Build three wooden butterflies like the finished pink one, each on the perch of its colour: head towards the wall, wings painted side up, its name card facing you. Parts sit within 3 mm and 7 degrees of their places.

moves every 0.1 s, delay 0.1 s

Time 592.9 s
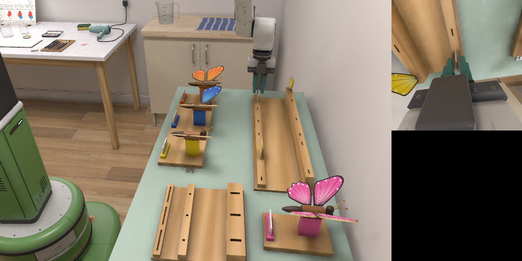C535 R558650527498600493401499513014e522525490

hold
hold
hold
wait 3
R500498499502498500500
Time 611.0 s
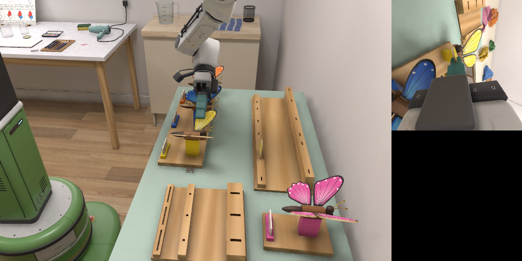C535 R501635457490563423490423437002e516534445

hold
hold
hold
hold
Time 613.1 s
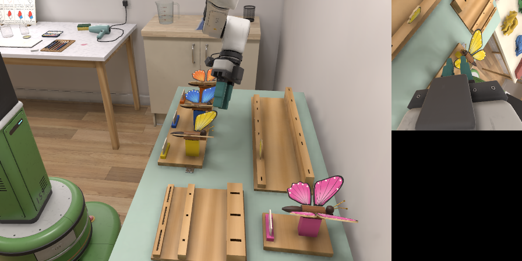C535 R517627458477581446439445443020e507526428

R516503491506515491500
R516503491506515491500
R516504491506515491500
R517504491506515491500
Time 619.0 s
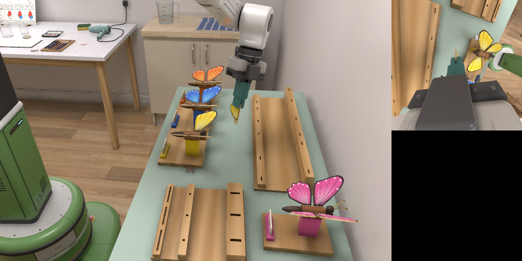C535 R527620450480595475410473467002e489522408

R479493509493484509500
R479494509493484508500
R480496510494485508500
R480499510494485509500
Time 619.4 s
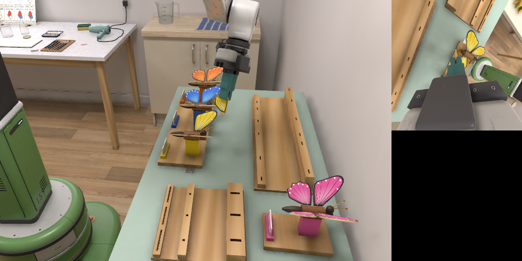C535 R518617454477589460425457450002e496518414

R480501510493484509500
R480503510493484508500
R480505510493484508500
R480507509493484509500e518511525
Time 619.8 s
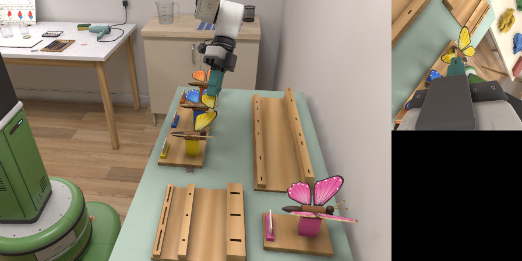C535 R509617459477581446444444439002e503520423

R481509510494484509500e518513529
R482512510494484508500
R481514510494485508500
R482514509494486508500
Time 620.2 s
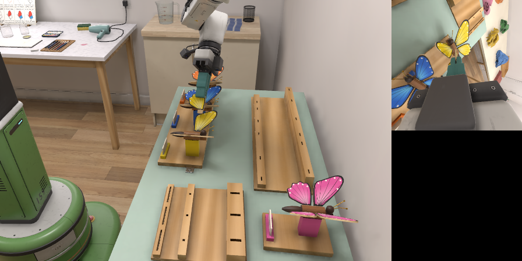C535 R501621463482572433468432435002e511525434

R485515506495487507500
R488518498496490505500
R490519491497493503500
R494515489
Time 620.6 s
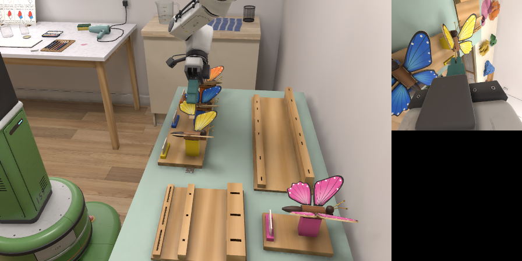C535 R494628465488565425488424436002e515535444

R497510490
R499505494
hold
hold
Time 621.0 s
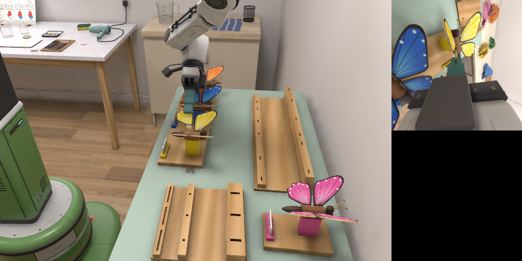C535 R492633461490564424490423437002e514538443

R500501498
R500503496
R499504495
R499503495
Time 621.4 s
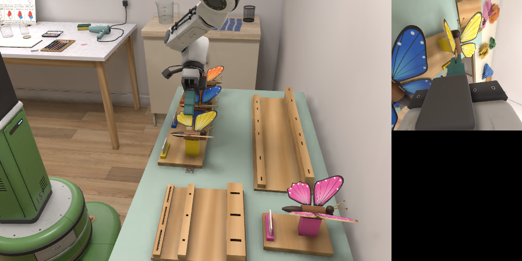C535 R492634460490564424490423436002e514539442

R499503495
R499503496
R500504498497500501500
R500503499494501502500
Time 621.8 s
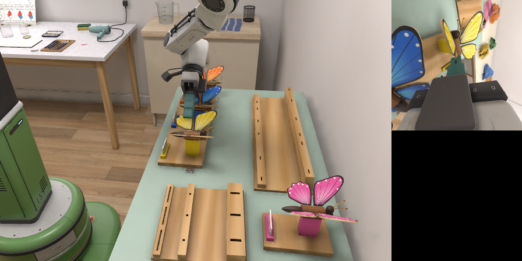C535 R492635458490564424491423437002e513539441

R500502500
R500500500499500500500
hold
hold
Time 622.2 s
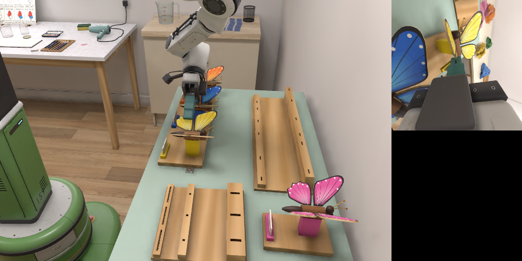C535 R492636458488560421491420441002e514542444

R500500500500500500513
hold
hold
hold
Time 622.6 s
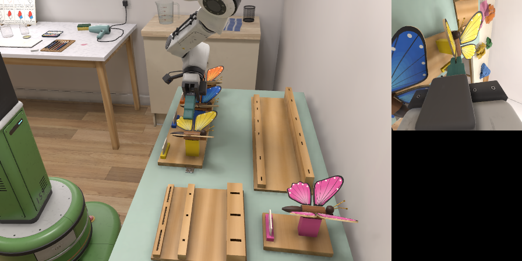C535 R492636458488560421491420441004e514542444

hold
hold
R500499501
R500495506e503496505
R502490512500500500540e505493509
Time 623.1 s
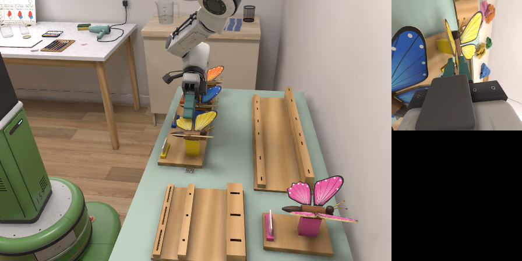C535 R492636458488560421491420441015e514542444

R504481519501500500540e505489508
R506472523504501501540e504481505
R509464521508502502540e501468494
R513458516512502503538
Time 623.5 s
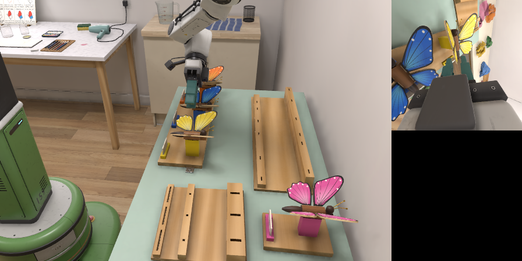C535 R494627467487563424492423437026e516536447

R515457512516502503500
R516459512517503504500
R516464512517503504500
R516469513517503504500
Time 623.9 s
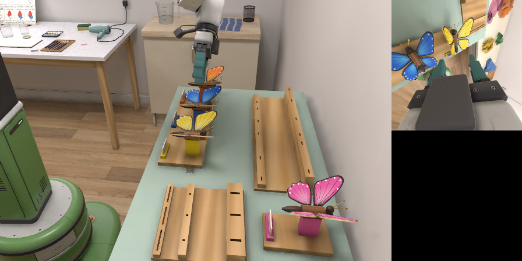C535 R501608472481579441492439421060e512519436

R516475513517503504500
R517481513517503504500
R516487513518503504500
R516492513518503504500e486504481
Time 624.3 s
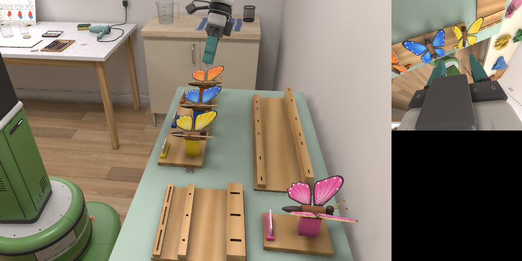C535 R508598478475590464491461408060e503511424

R516499513517503503500e489511484
R516504513517503503500e490516485
R514507511515503503500
R512509510512502503500
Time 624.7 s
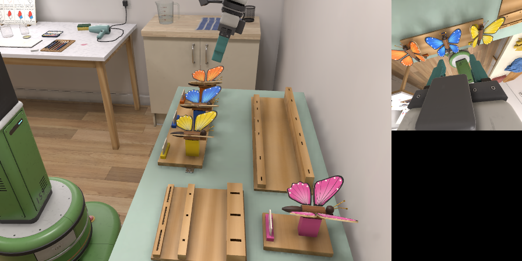C535 R515598484469595490488485402060e498515417

R507515509510502502500
R502521506508502501500
R497525504505501501500
R493526503
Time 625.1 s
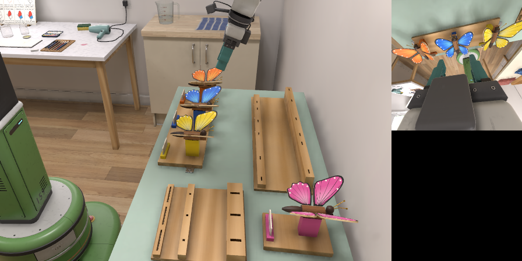C535 R518606487466594504486499401060e496524414

R493521502
R495514501
R497506501
hold
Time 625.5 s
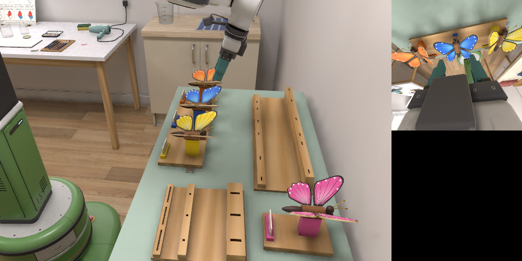C535 R515614488466594504486499401060e496531414

hold
R500500500
hold
hold
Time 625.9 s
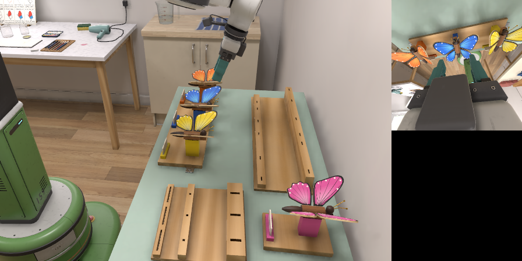C535 R515614488466594504486499401060e496531414

hold
hold
hold
hold
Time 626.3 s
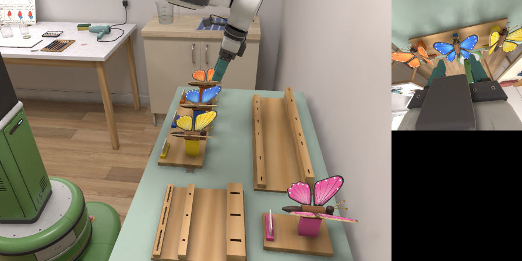C535 R515614488466594504486499401060e496531414

done
